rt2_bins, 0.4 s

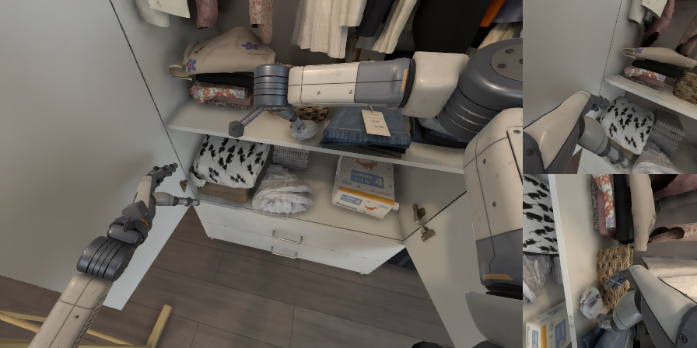R 569 -131 926, 22 -61 -76, 97 24 9, 54, tips 15 12 124, 24 81 126, 7 82 126, -10 41 66, -21 39 59. L 454 166 818, 58 -61 -53, -80 -53 -27, 96, tips 15 12 123, 21 -106 124, 4 -106 125, -13 -107 122, -28 -104 102. Camera 118 -6 1231, 65 -5 -76, -8 -100 0

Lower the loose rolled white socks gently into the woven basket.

0 130 125 123 128 128 128 74 128 119 128 128 136 128 128 136 128 128 128 128 128 128 128 128 128 128 128 128 128 0 128 128 128 128 128 128 128 128 128 128 128 128 128 128 128
